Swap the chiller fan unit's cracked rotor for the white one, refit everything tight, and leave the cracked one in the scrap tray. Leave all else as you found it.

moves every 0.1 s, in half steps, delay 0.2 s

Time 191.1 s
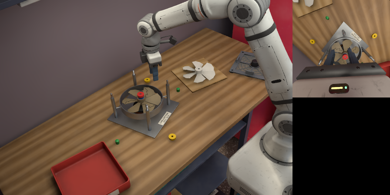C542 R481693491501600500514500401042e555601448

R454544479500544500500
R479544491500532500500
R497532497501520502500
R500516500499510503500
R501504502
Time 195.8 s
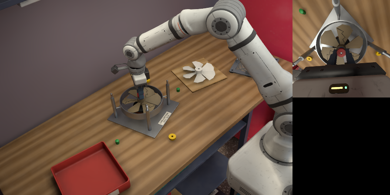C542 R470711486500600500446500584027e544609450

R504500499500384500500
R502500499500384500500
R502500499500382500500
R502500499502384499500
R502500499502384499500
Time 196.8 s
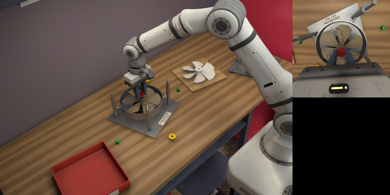C542 R470711486500600500435500424027e544609450

hold
R499500498500502500511
hold
R499500498500500500500
hold
R501498502500508500500
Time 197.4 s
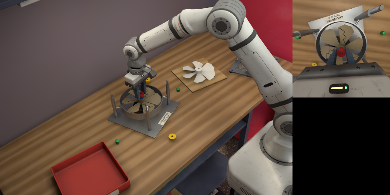C542 R470711486500600500436500423038e544609450

R501498502500546500500
R500500500500588500500
R502500499500610500500
R502500499500616500500
R500498500500616500500
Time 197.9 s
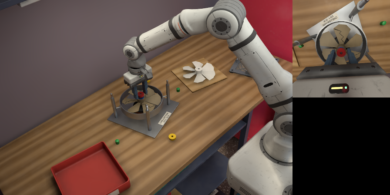C542 R470711486500600500410500456038e544609450

R500500500500616500500
R500500500500614500500
R500500500500614500500
R500500500500616500500
R500500500500616500500
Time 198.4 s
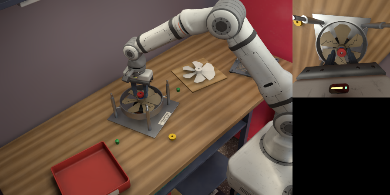C542 R470711486500600500422500563038e544609450

R500500500500616500500
R500498500500616500500
R500500500500614500500
R500500500498614501500
R502500499498616501500
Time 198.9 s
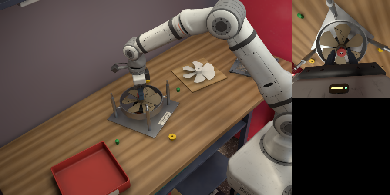C542 R470711486500600501515499599038e544609450

R502498499500616500500
R499498498500614500500
R499500498500614500500
R500500500500616500500
R500500500500616500500
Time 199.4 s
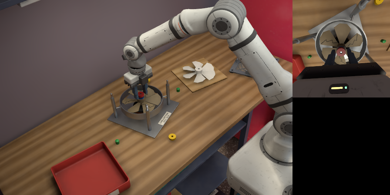C542 R470711486500600500593500537038e544609450

R500500500500616500500
R500500500500608500500
R500500500500568500500
R500498500500526500500
hold
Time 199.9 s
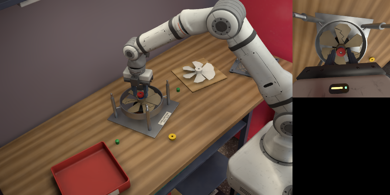C542 R470711486500600500588500452038e544609450

R500500500500500500483
hold
hold
hold
hold
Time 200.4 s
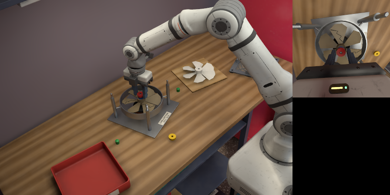C542 R470711486500600500585500448028e544609450

hold
R502498499500492500492
R502498499500454500500
R502498499500412500500
R502498499500390500500
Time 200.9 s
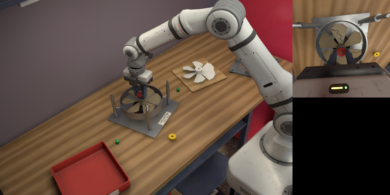C542 R470711486500600500591500459028e544609450

R502498499500386500500
R502498499500386500500
R502498499500384500500
R500498500500384500500
R500498500500384500500
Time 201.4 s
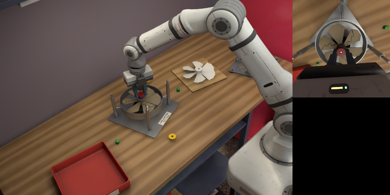C542 R470711486500600500577500564028e544609450

R500498500500384500500
R499498498500384500500
R499498498500386500500
R499498498500386500500
R499498498500384500500
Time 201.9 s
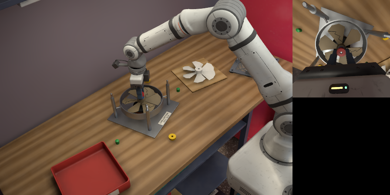C542 R470711486500600500484500599028e544609450

R499498496500384500500
R499498496500384500500
R500498496500384500500
R500498496500384500500
R500498496500384500500
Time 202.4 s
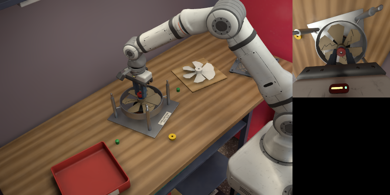C542 R470711486500600500407500536028e544609450

R500498496500384500500
R500498496500386500500
R502498495500386500500
R502498495499392498500
R502498495499430498500
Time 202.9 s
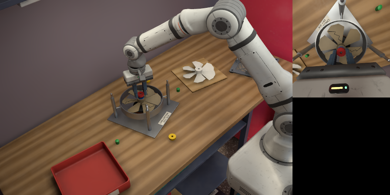C542 R470711486499600501421500439028e544609450

R503498497499472498500
hold
hold
R502498499500500500500
hold
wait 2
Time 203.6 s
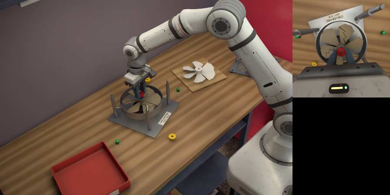C542 R470711486500600500436500423028e544609450

R500498500500500500500
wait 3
R500498500500500500510
hold
hold
R502500499
hold
R502500499500530500500
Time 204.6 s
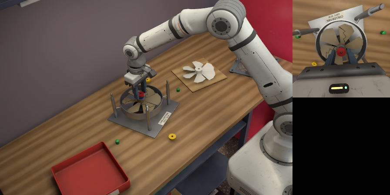C542 R470711486500600500436500423038e544609450

R501500497500574500500
R501500497500606500500
R501500497500614500500
R502500499500616500500
R500500500500616500500
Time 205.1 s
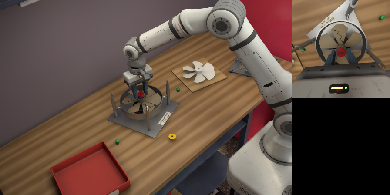C542 R470711486500600500403500477038e544608450

R500498500498616501500
R500498500498614501500
R502500499500614500500
R500500500499616498500
R500500500499616498500
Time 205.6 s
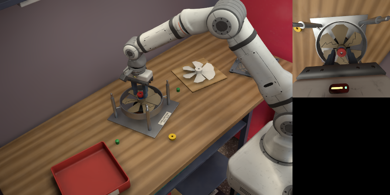C542 R470710486500600500424500565038e544608450

R500500500500616500500
R500500500500614500500
R500498500500614500500
R500500500500616500500
R500500500500616500500
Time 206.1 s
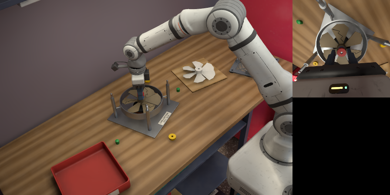C542 R470711486500600500517500599038e544609450

R501500497500616500500
R500500500500614500500
R500498500500614500500
R500498500500616500500
R500500500500616500500
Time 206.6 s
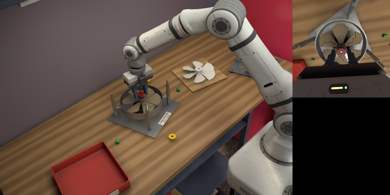C542 R470711486500600500593500535038e544609450

R500500500500614500500
R500500500500586500500
R502498499501542502500
hold
R500500500500500500483
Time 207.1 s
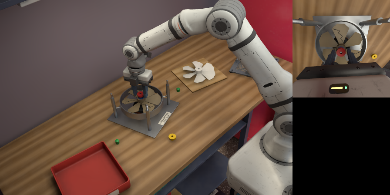C542 R470711486501600500586500449038e544609450

hold
R500500500
hold
hold
R502500499500472500500
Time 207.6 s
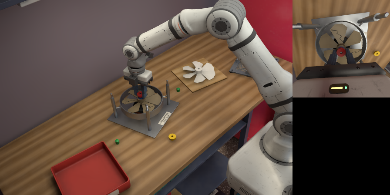C542 R470711486500600500585500448029e544609450

R502500499500426500490
R502498499500396500500
R502498499500386500500
R502498499500384500500
R502500499500384500500
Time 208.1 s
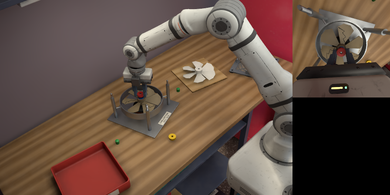C542 R470711486500600500600500499028e544609450

R502500499500384500500
R502500499500384500500
R499500498500386500500
R499500498500386500500
R499500498500384500500
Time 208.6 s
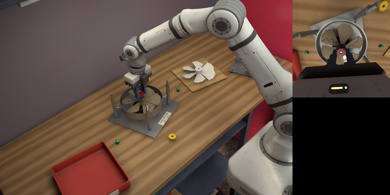C542 R470711486500600500552500586028e544609450

R499500498500384500500
R499498498500384500500
R499498498500384500500
R501498497500384500500
R501498497500384500500
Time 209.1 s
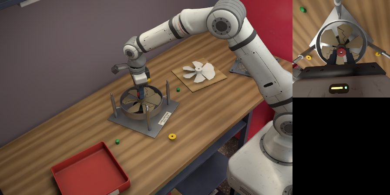C542 R470710486500600500452500588028e544609450

R500498496500384500500
R500500496500386500500
R500500496500386500500
R500500496500384500500
R500500496500384500500
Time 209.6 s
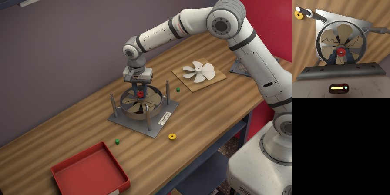C542 R470710486500600500400500494028e544609450

R503500497500384500500
R503500497500414500500
R503500497500458500500
hold
hold
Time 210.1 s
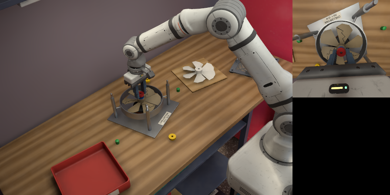C542 R470710486500600500434500425028e544609450

R502498499500500500500
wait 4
R502498499500500500500
hold
hold
hold
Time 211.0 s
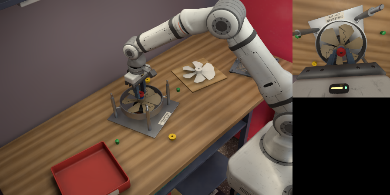C542 R470710486500600500437500422028e544609450

R502498499500500500510
hold
hold
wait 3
R500500500500516500500
R499500498499558498500
